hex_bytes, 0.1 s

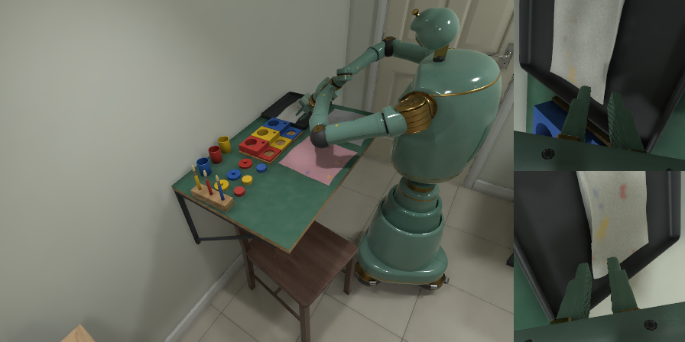R 249 786 1476, -51 76 39, -61 -65 46, 19. L 129 785 1322, -51 76 40, 60 65 -46, 20. Base. Camera 1782, -8 65 76, 99 12 0

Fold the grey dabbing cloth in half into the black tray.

7F67E77A5822801801D3B80081379C7D8802800D06800800800
